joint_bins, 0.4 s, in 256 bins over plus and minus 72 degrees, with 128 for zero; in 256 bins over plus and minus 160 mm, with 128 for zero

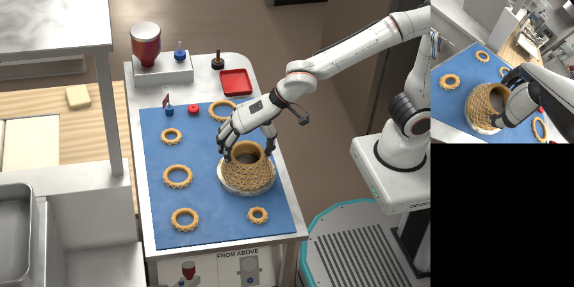R joints -2 -6 120 -17 33 4, 589 20 1027, 1 -1 -100, 100 -8 1, 99, tips 21 8 177, 29 128 178, 5 129 178, -18 124 172, -39 127 155. Torso joints 472. Base. Camera 1013 1255 2384, -18 -68 -71, -97 24 1

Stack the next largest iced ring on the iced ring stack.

128 128 128 128 128 128 190 128 113 128 128 137 128 128 134 129 128 129 128 128 130 128 128 128 128 128
